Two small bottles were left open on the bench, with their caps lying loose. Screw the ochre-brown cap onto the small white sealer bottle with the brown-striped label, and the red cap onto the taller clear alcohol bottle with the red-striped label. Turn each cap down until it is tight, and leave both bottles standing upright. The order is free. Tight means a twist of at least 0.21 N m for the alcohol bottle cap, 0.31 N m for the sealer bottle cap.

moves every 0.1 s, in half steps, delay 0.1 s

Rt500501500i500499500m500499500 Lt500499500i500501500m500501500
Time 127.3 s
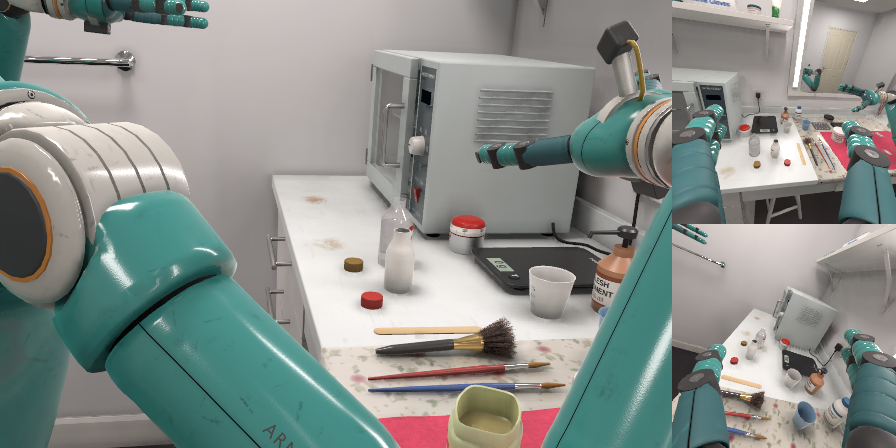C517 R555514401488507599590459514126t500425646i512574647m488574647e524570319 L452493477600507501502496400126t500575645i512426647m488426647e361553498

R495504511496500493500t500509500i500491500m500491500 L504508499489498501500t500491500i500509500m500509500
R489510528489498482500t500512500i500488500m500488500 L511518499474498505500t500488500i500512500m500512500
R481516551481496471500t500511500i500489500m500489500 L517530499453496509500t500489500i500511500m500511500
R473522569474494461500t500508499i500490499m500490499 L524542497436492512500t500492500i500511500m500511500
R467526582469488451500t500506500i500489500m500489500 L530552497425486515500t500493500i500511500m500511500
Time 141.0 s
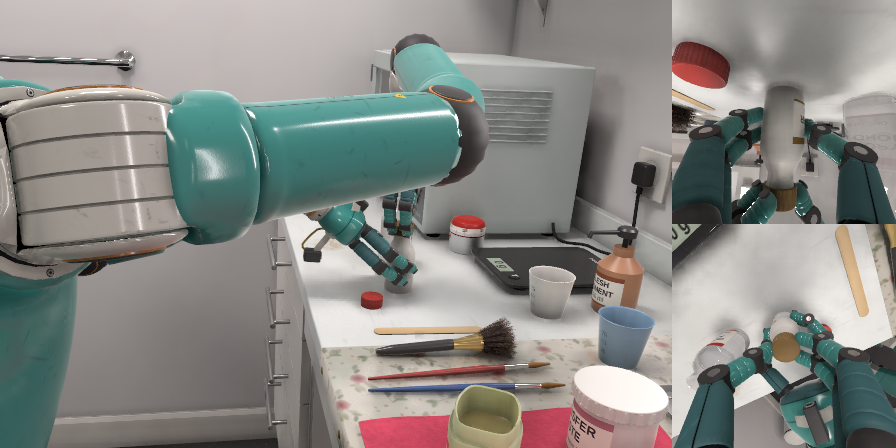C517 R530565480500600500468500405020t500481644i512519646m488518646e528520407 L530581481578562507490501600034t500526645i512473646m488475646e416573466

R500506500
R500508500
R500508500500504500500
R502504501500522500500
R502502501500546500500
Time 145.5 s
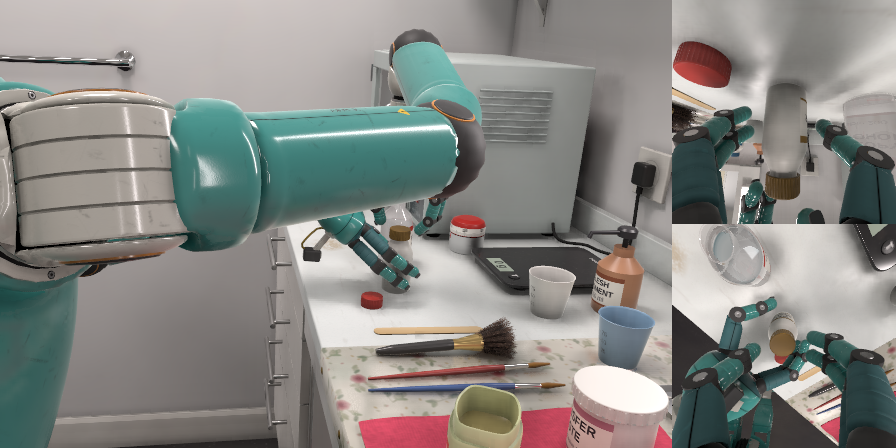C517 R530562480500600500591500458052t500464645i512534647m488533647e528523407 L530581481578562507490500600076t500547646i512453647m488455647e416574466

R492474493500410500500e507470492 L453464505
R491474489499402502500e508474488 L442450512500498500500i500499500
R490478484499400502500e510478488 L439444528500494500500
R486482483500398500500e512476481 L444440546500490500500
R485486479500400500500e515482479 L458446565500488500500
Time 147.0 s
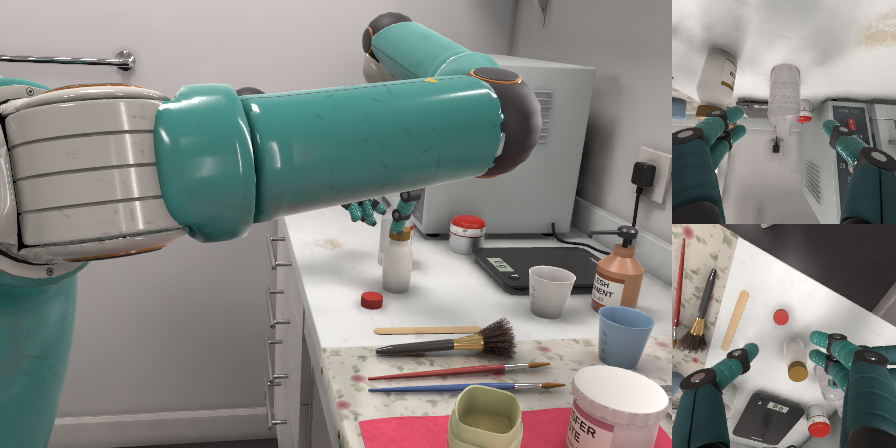C517 R520560466500600500431500572056t500463645i512536646m488536647e537515395 L516564503576562518477500597086t500552646i512449646m488449647e410568477

R499530496500406500500
R501538496500432500500
R499544498500458500500
R501544498500480500500
R500538500
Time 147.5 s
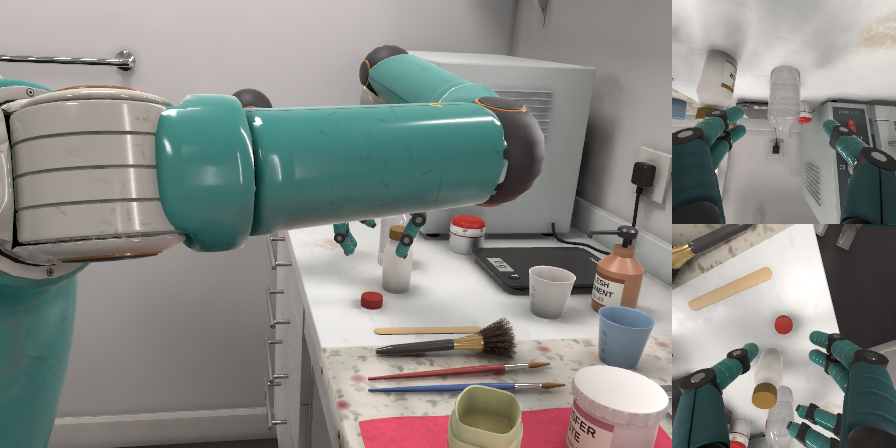C517 R519570465500600500401500516056t500463645i512536646m488536647e538521393 L516564503576562519476500597086t500552646i512449646m488449647e410568477

R500522500
R500508500
hold
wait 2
R501518498t500505500i500495500m500495500e502500499 L514510502t500494500i500505500m500505500
R501536498 L529522507
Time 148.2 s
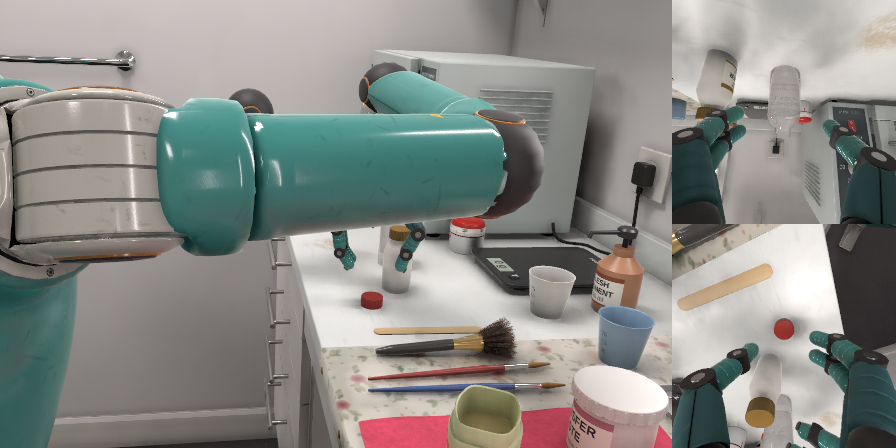C517 R520574465500600500401500515056t500463645i512536646m488536647e538523393 L516564503576562519476500597086t500552646i512449646m488449647e410568477

R501546498t500505500i500495500m500495500 L539530508i500505500m500505500
R501544498t500504500 L543530509i500505500m500505500
R499538498t500513497i500491498m500491498 L539532510
R499528498t500504499i500497499m500497499 L535526508t500499500
R500518500t500497500i500501500m500501500 L525522506t500498500
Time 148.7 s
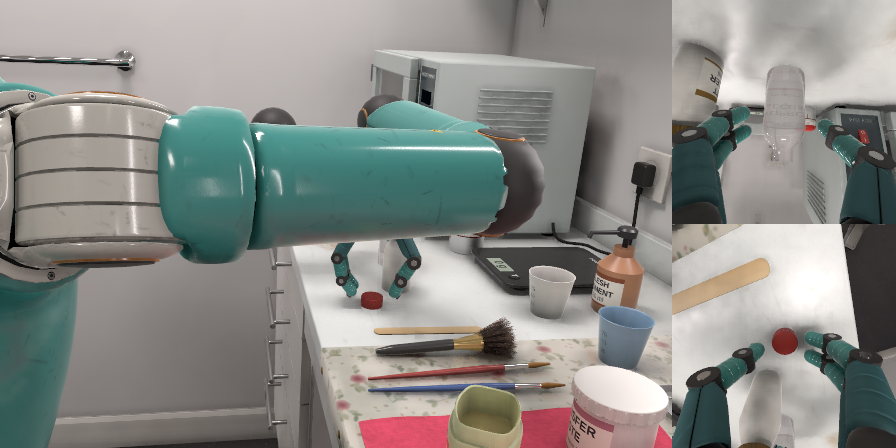C517 R520585464500600500401500516040t500472645i512529646m488529646e538528392 L526572506576562518477500597074t500547646i512456646m488456647e416566475

R500512500m500503501 L518516503t500499500i500503500m500502500
R500506500t500496501 Lt500492499i500508499m500508499
Ri500501501 Lt500498500i500502500m500502500
L500500500t500501500i500498500m500498500
Lt500503500
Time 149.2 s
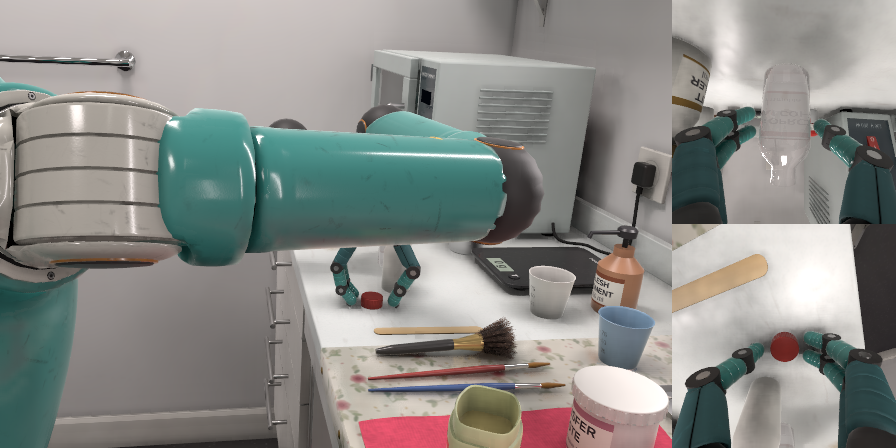C517 R520588464500600500401500515043t500469645i512529646m488529646e538529392 L530575506576562518477500597063t500541645i512461646m488461646e418565473

Rt500504500i500496500m500497500 Lt500495500i500505500m500505500
Rt500512500i500488500m500489500 L500502500t500495500i500505500m500505500
R500504500m500488500 Lt500495500i500505500m500505500
Rt500511500i500489500m500489500 Lt500495500i500505500m500505500
Rt500512496i500492497m500492497 Lt500495500i500505500m500505500
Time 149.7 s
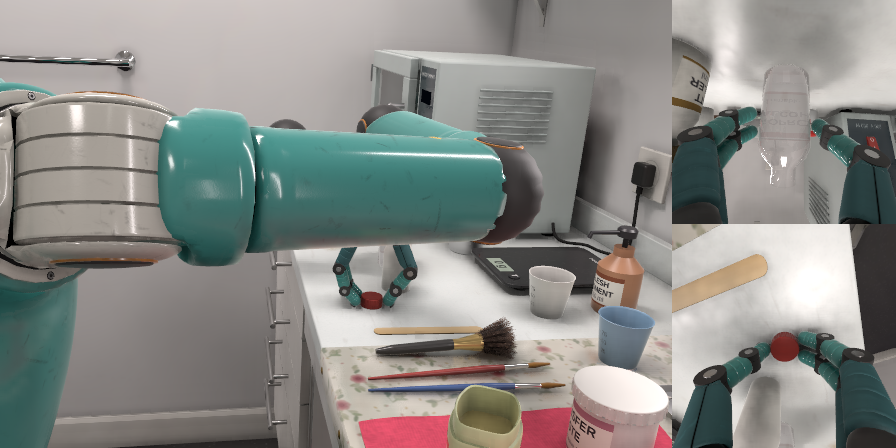C517 R520588464500600500401500516026t500478645i512521647m488521647e538529392 L530575507576562518476500597059t500539646i512463646m488463647e418565473

Rt500523489i500483493m500485493 Lt500495500i500505500m500505500
Rt500532482i500476489m500477489 Lt500495500i500505500m500505500
Rt500530483 Lt500501500i500500501m500505500
R500502500t500530484i500474489m500476490 Lt500501500i500499500m500501500
R500492500 Lt500486497i500510498m500509498
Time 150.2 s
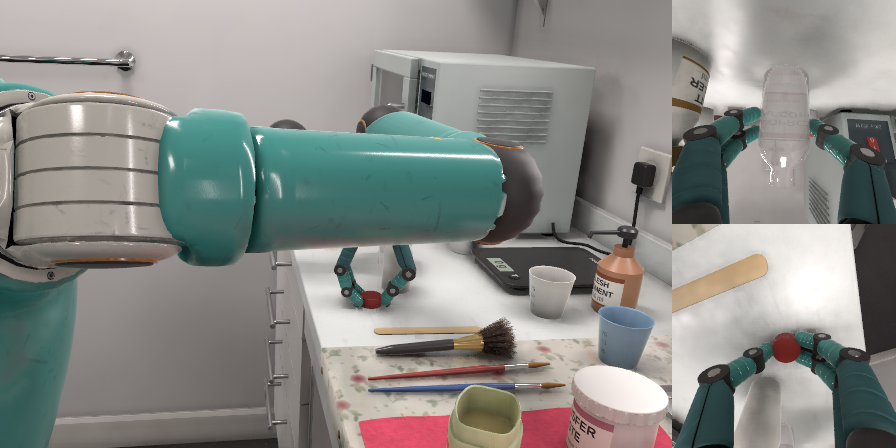C517 R520588464500600500401500516020t500482644i512520646m488519646e538529392 L530575507576562518476500597050t500535646i512467647m488469647e418565473

R500478500 Lt500472492i500520495m500518495
R500462500 L500492500t500464486i500527492m500526492
R500450500 L498482499m500526492
R500436500 L492476493501502498500t500466486i500529491m500527491
R500428500500496500500 L481478486
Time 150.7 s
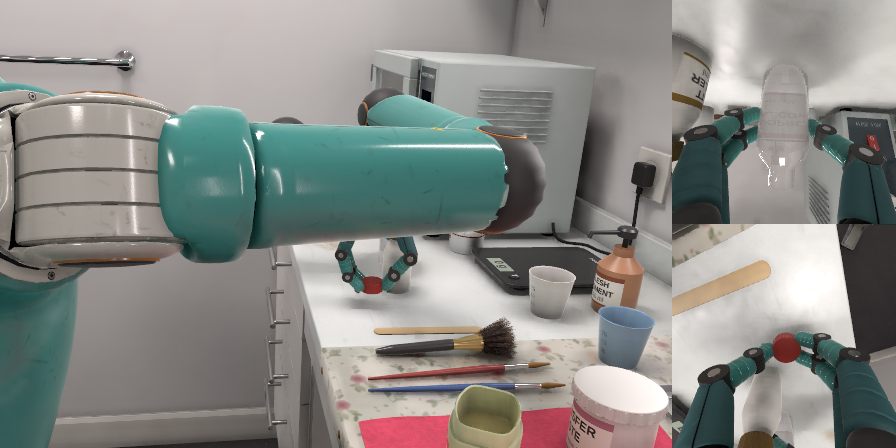C517 R520581464500600500401500516020t500482644i512520646m488519646e538526392 L530574507576562518476500597045t500531645i512468646m488470646e418564474

R498426499500478500500 L470486476
R498426501498458499500 L463492470
R498428508498444499500e490460514 L458498466500502500500
R497434516500436500500e486460519 L455500468
R496440528500434500500 L459504469500502500500
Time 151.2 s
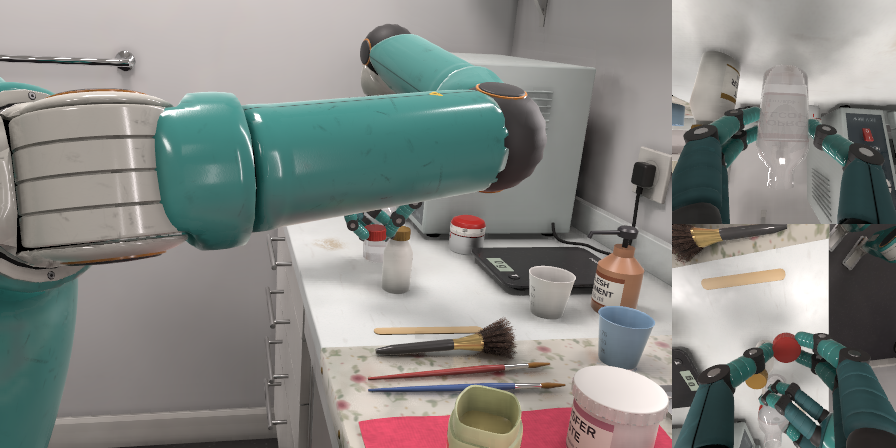C517 R519561465500600500401500488020t500482644i512520646m488519646e537516394 L522570500577561518478500597045t500531645i512468646m488470646e412570474

R492450539500434500500e473466542 L466510473
R490462553500434500500e464464552 L477514480499502502500
R490476562500434500500e456472556 L485518487
R488488567500434500500 L492516493
R489500566500436500500 L497516497498502499500
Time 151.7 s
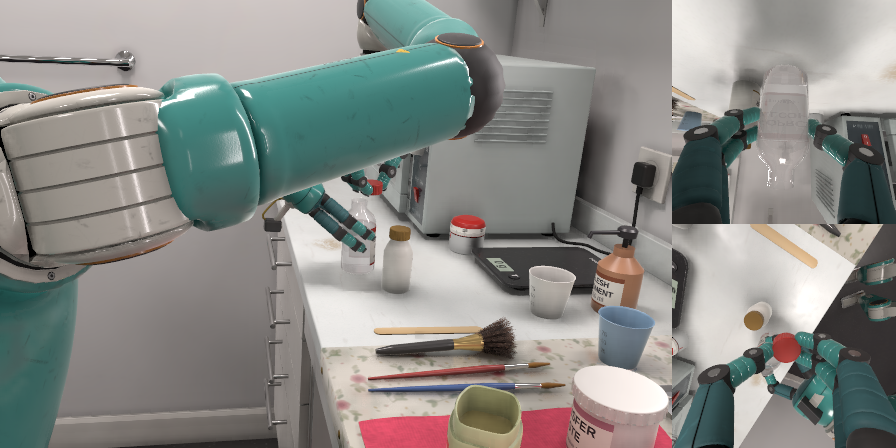C517 R517548477500600500426499432020t500482644i512520646m488519646e528507405 L514573493577562517479499598045t500531645i512468646m488470646e406577472

R489506557502444501500 L504508501
R492506548502452499500 L508504502500500500500
R495506538501468498500 L508502500
R495504530501484498500
R497502516 L502500501
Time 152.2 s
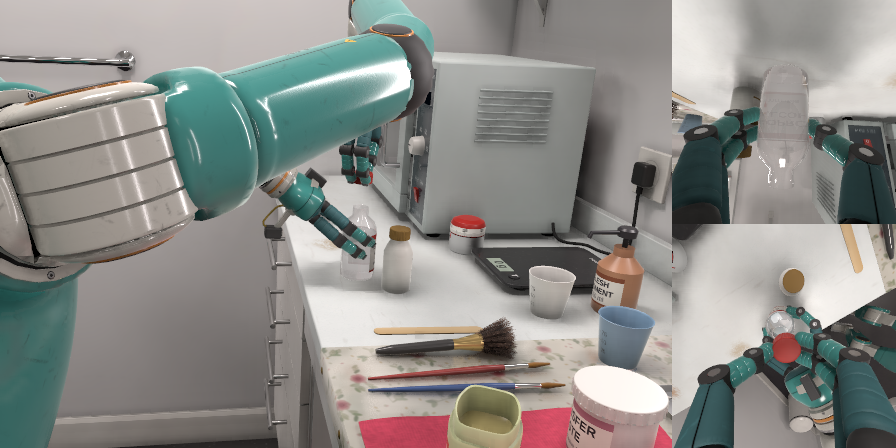C517 R515549492500600499465499406020t500482644i512520646m488519646e514507419 L514576493577562516479500598045t500531645i512468646m488470646e406577472

R501502504502498501500 L502500501
R502500501
R500500500
hold
hold
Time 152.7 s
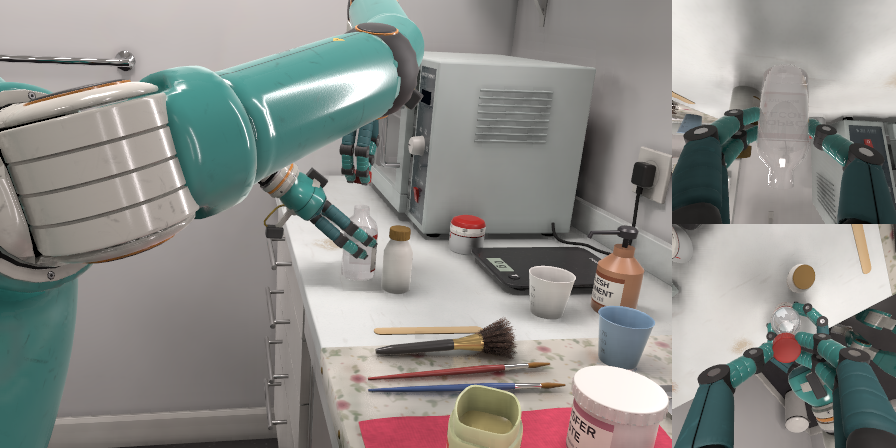C517 R515549494500600500468500405020t500482644i512520646m488519646e512507421 L515576493577562516479500598045t500531645i512468646m488470646e406577472

hold
R502512499
R506524495
R508532494
R506534495
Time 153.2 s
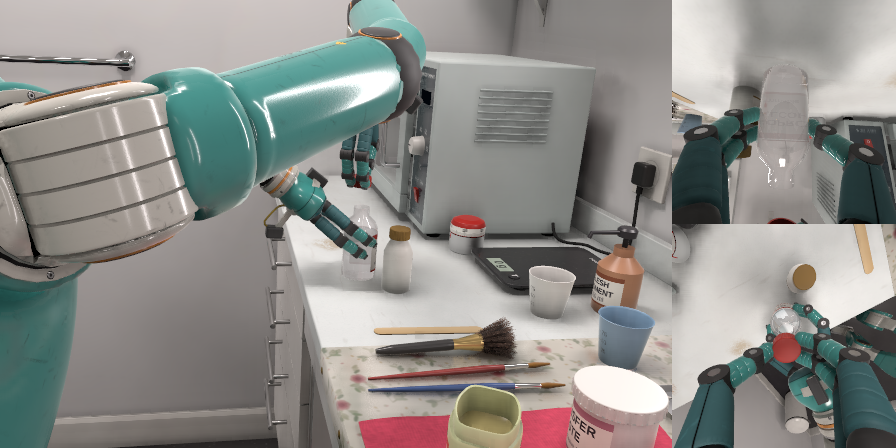C517 R515552493500600500468500405020t500482644i512520646m488519646e514508420 L515576493577562516479500598045t500531645i512468646m488470646e406577472

R503528497
R502518499
R502508501
R500504500
hold
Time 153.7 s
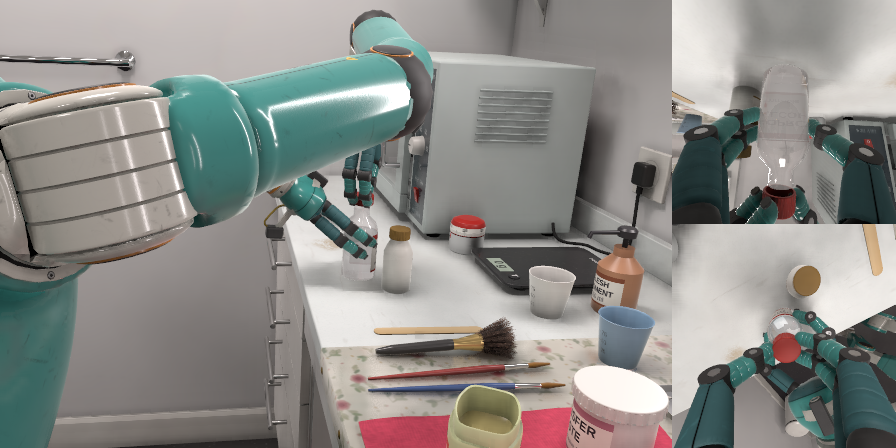C517 R516558493500600500468500405020t500482644i512520646m488519646e516512419 L515576493577562516479500598045t500531645i512468646m488470646e406577472

hold
hold
hold
hold
hold
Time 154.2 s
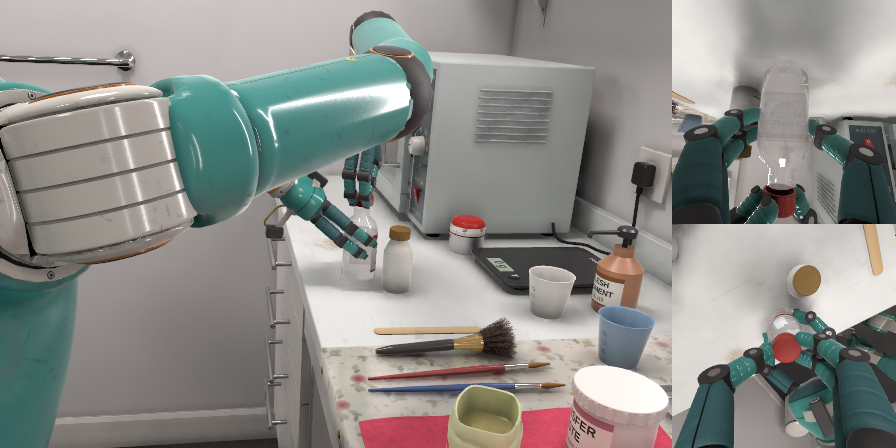C517 R516558492500600500468500405020t500482644i512520646m488519646e516512419 L515576493577562516479500598045t500531645i512468646m488470646e406577472

R499502502
R499504502
R500504500
R500506500
R500506500
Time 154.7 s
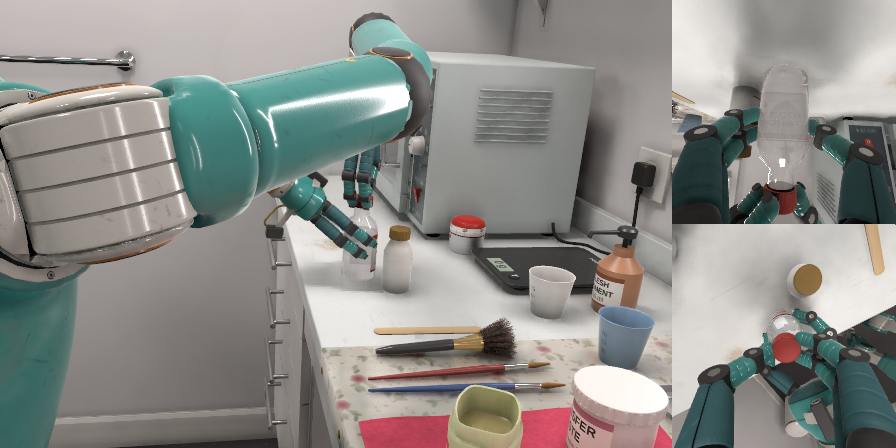C517 R516559493500600500468500405020t500482644i512520646m488519646e516512419 L515576493577562516479500598045t500531645i512468646m488470646e406577472

R500506500
R500504500
hold
hold
R500504500t500529485i500473488m500475489
